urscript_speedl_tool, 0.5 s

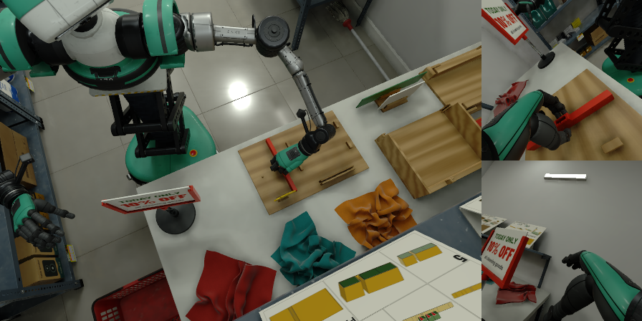R -468 747 82, 78 52 -35, 31 -80 -52, 96, tips 15 -12 123, 21 106 124, 4 106 125, -13 107 122, -28 104 102. L 149 957 323, -3 100 -1, 91 3 42, 23, tips 15 -28 124, 24 -65 125, 6 -65 125, -10 -40 66, -21 -39 60. Base. Camera 1791, 0 94 33, 100 0 0

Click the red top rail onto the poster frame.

speedl(in_tool([0.000, 0.000, 0.000, 0.00, 0.00, 0.00]), a=5) # right
rq_move(0) # right
set_thumb([0.000, 0.000, 0.000]) # right
set_index([0.000, 0.000, 0.000]) # right
set_middle([0.000, 0.000, 0.000]) # right
set_ring([0.000, 0.000, 0.000]) # right
set_little([0.000, 0.000, 0.000]) # right
speedl(in_tool([0.000, 0.001, 0.003, 0.00, 0.00, 0.00]), a=5) # left
rq_move(239) # left
set_thumb([0.000, -0.011, 0.001]) # left
set_index([0.000, 0.010, 0.001]) # left
set_middle([0.000, 0.015, 0.001]) # left
set_ring([0.000, 0.000, 0.000]) # left
set_little([0.000, 0.000, 0.000]) # left
set_base([0.000, 0.000, 0.000])
